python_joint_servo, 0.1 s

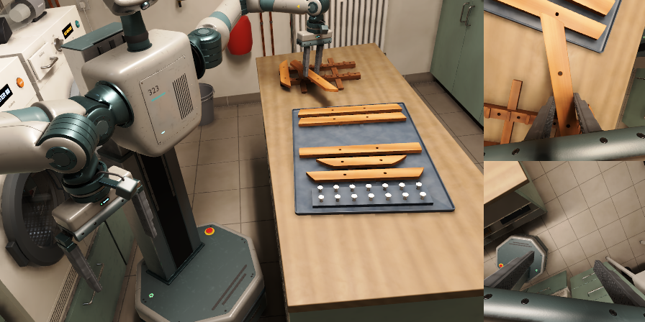R joints -5 113 17 124 -65 87 -143, 402 -450 243, 0 0 -100, 0 -100 0, 128. L joints 83 114 -83 115 -82 92 -34, 248 647 95, -6 -10 -99, -57 -82 12, 39. Torso joints 670. Base. Camera 901 -672 791, -51 62 -60, 82 56 -12
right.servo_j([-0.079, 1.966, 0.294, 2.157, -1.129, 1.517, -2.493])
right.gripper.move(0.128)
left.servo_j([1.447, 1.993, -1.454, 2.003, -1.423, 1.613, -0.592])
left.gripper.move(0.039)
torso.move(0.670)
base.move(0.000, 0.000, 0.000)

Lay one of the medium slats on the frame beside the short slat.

right.servo_j([-0.081, 1.965, 0.292, 2.159, -1.133, 1.514, -2.492])
left.servo_j([1.474, 2.061, -1.486, 1.939, -1.444, 1.660, -0.929])
left.gripper.move(0.025)
torso.move(0.672)
